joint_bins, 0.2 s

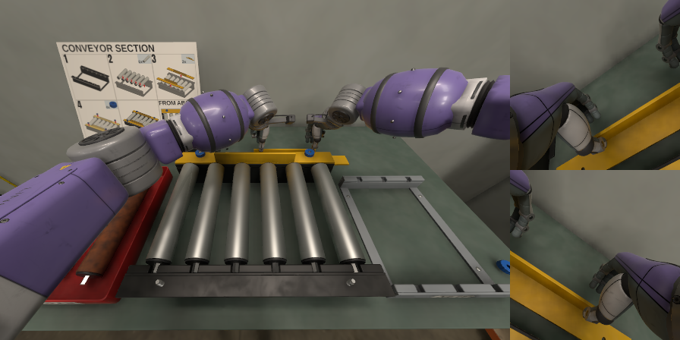R joints 130 38 -118 80 69 -44 56, 671 -205 64, -1 -1 -100, 100 1 -1, 34, tips 15 22 125, 23 72 125, 6 71 126, -10 40 66. L joints 106 9 -79 67 41 -72 61, 670 -23 63, 0 0 -100, -100 -1 0, 34, tips 15 -22 124, 23 -71 125, 6 -71 125, -10 -40 66. Torso joints 368. Base. Head 0 47. Camera 184 0 447, 68 0 -73, 0 -100 0

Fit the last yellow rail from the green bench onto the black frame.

127 127 128 128 127 128 130 83 128 130 128 128 126 128 128 126 128 128 128 128 127 128 128 128 127 128 128 85 128 126 128 128 130 128 128 130 128 128 128 128 128 128 128 128 128 128
